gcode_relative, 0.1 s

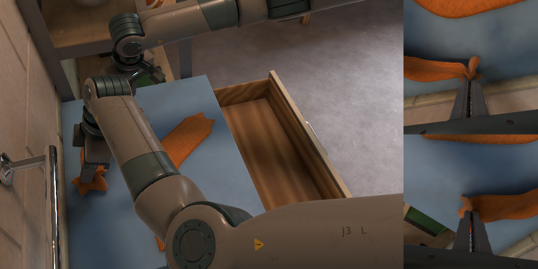R 811 -92 913, 24 -10 -96, 39 92 0, 5. L 792 147 915, 32 20 -93, -53 85 -1, 3. Base. Camera 405 458 1604, 20 -58 -79, -94 -33 0

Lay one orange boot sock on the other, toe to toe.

T1 G91 G1 X-0.6 Y0.1 Z2.2 A0.0 B0.0 C0.0 S5.9
T2 G91 G1 X-0.5 Y-0.2 Z2.1 A0.0 B0.0 C0.0 S0.0
